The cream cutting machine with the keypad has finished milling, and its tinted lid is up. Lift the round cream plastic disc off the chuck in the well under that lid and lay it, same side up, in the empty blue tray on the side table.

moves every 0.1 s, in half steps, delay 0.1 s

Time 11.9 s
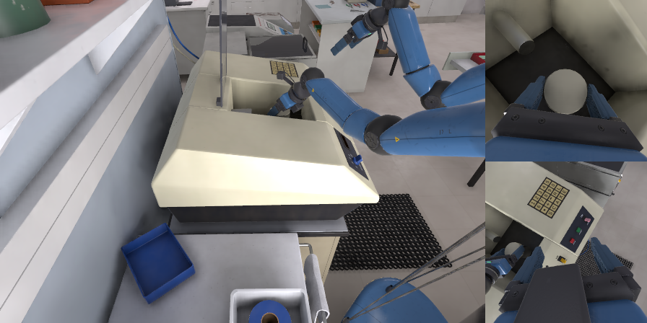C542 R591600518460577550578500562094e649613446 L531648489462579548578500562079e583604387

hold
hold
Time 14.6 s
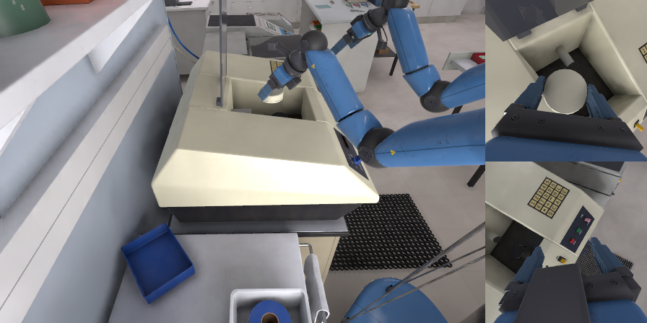C542 R591600518460577550578500562094e649613446 L518614465455579542568500573079e579608380

L433456417500480500500
L431460416499480501500
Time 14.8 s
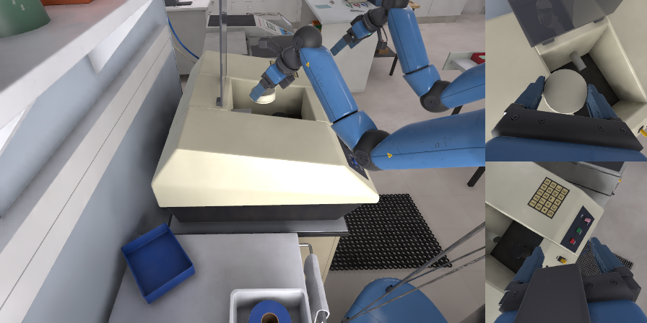C542 R591600518460577550578500562094e649613446 L512610458453579540564500577079e575608378

L431464413499478501500
L432466411500478500500
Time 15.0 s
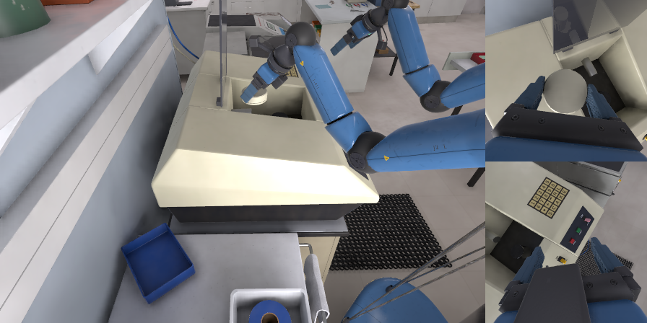C542 R591600518460577550578500562094e649613446 L503605447449579535556500583079e571608376

L431470410500478500500
L432476408500478500500
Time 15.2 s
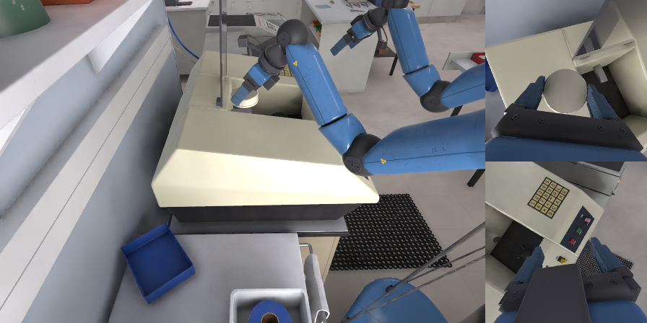C542 R591600518460577550578500562094e649613446 L495601437446579531549500587079e567607373

L434482410500478500500
L435486408500478500500
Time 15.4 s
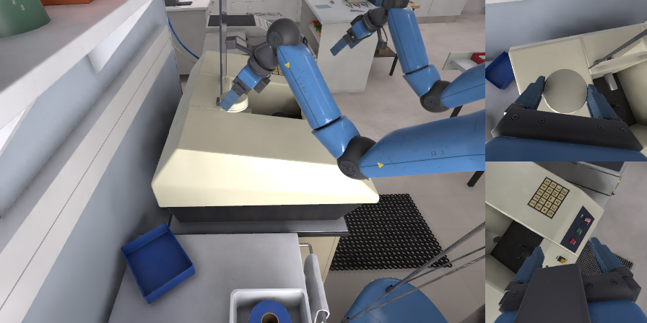C542 R591600518460577550578500562094e649613446 L489600429445579527544500590079e563607370

L435492406500478500500
L435500406499476501500
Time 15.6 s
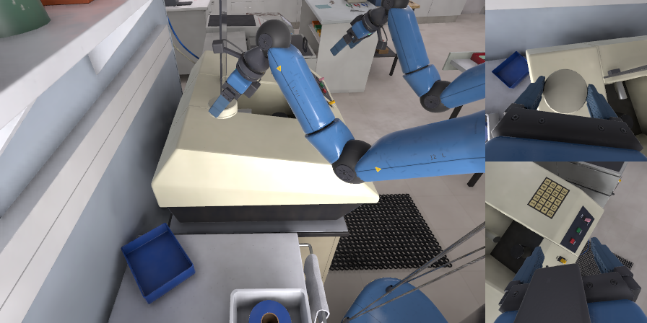C542 R591600518460577550578500562094e649613446 L480598417442579521534499594079e559606367

L435508406499476501500
L438514406500478500500
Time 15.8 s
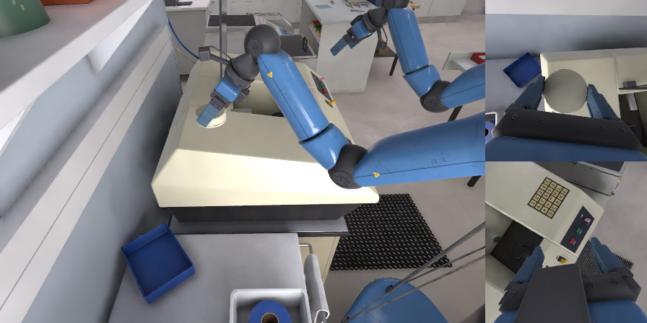C542 R591600518460577550578500562094e649613446 L473598407440579516525500597079e556606363

L439524407500478500500
L440532410500478500500
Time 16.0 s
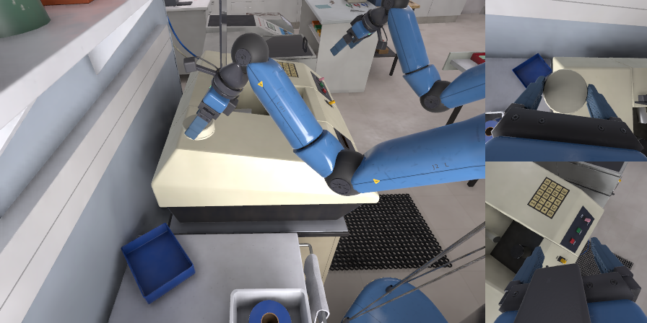C542 R591600518460577550578500562094e649613446 L468600399440579512519500598079e553607359

L440540413499480501500
L441548417499482501500
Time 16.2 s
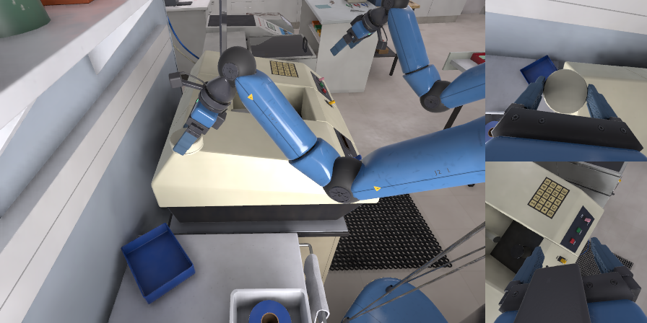C542 R591600518460577550578500562094e649613446 L459605386439579506509500600079e551607354

L443556424500482500500
L444564431500484500500
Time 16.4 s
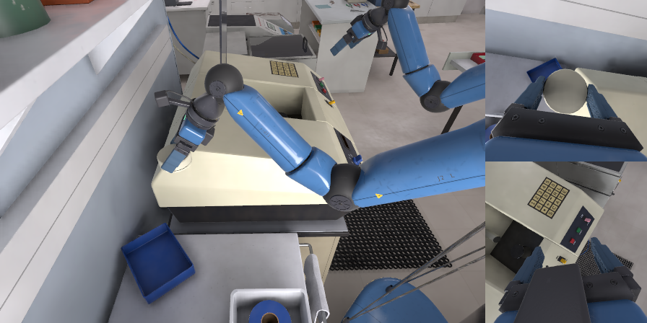C542 R591600518460577550578500562094e649613446 L452611377439579501502500600079e550608350

L446572438500486500500
L448580445500486503500
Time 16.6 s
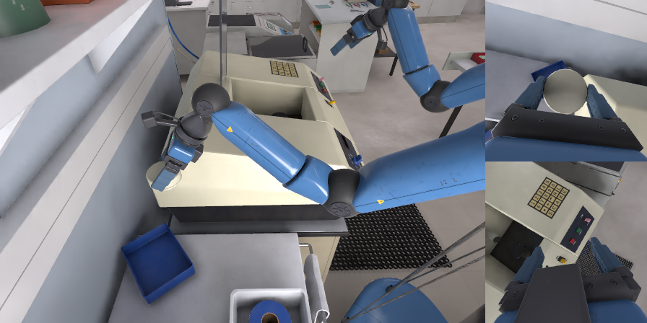C542 R591600518460577550578500562094e649613446 L447616372439579499498500600079e548608346

L451584453500488503500
L454586462500490500500
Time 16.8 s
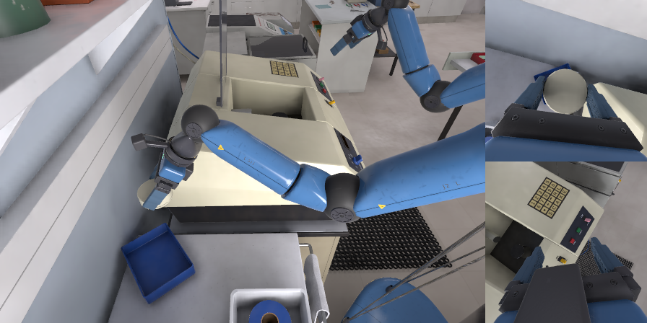C542 R591600518460577550578500562094e649613446 L440627364439579495491500600079e547608343

L458578471500492500500
L467566483
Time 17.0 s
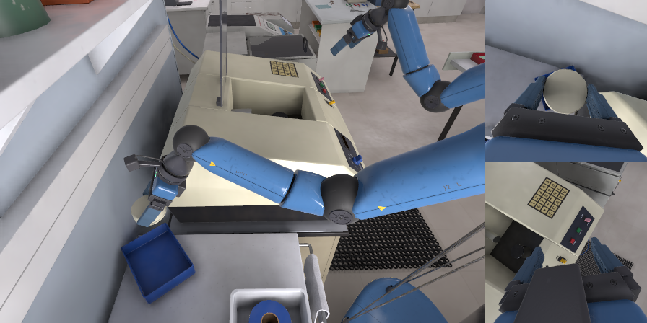C542 R591600518460577550578500562094e649613446 L435637360439579492487500599079e546607342

L479546491500498503500
L489526497501498501500
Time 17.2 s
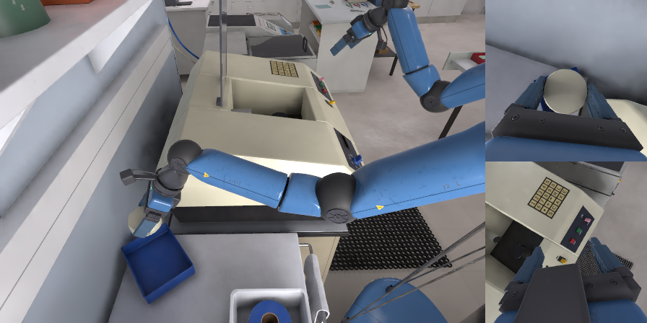C542 R591600518460577550578500562094e649613446 L431644358439579491486500599079e544606341

L496508502500498500500
L501500501
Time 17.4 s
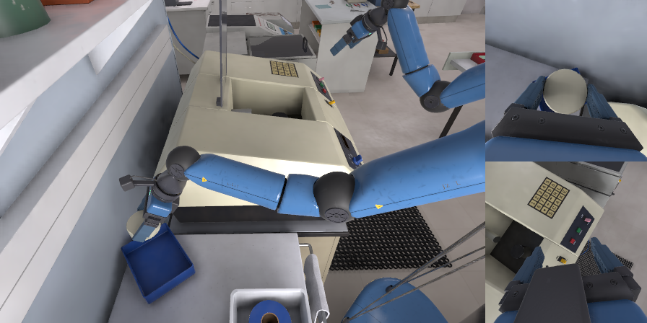C542 R591600518460577550578500562094e649613446 L430646358439579491485500599079e543605341

hold
hold
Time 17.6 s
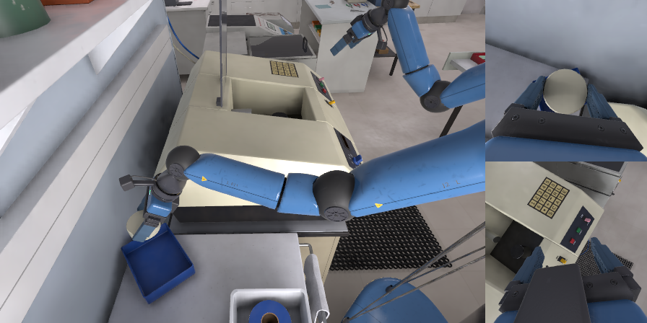C542 R591600518460577550578500562094e649613446 L430646358439579491485500599079e543604341

hold
R500508500e500508500 L500506500e500508500
